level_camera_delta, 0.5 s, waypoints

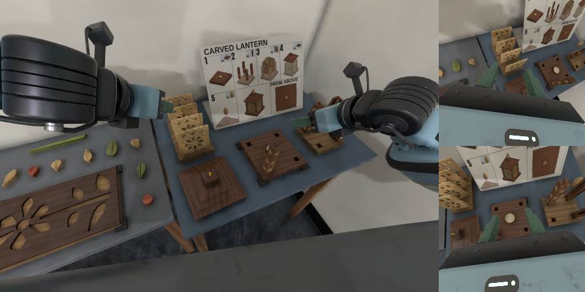R 231 340 356, -27 73 63, 92 0 38, 55. L -139 253 307, 13 70 70, 98 1 -19, 55. Base. Head -7 52. Camera 549, 0 79 62, 100 0 0

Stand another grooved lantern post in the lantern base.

R618528597502501501500 L500500500
